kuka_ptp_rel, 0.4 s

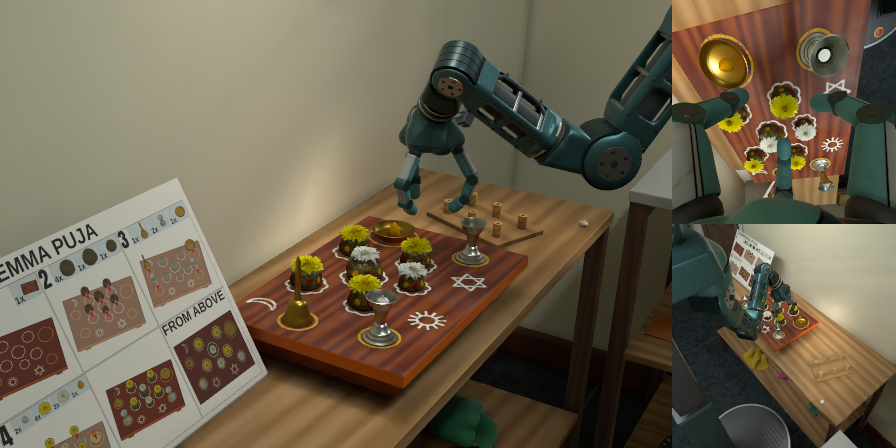R joints -36 22 104 -41 -110 -123, 452 187 166, 0 1 -100, -75 66 0, 71, tips 0 -52 152, 35 20 148, -33 19 146. Torso joints 697. Base. Camera -166 1531 763, 46 -79 -40, -86 -51 3

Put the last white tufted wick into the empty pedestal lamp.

PTP_REL {A1 9.00, A2 -6.22, A3 8.36, A4 1.83, A5 1.27, A6 -5.06}
GRIP(38.4)
SET_thumb({thumb_x 0.0, thumb_y 15.5, thumb_z -13.0})
SET_index({index_x -12.6, index_y -7.1, index_z -6.6})
SET_middle({middle_x 10.2, middle_y -5.7, middle_z -4.1})
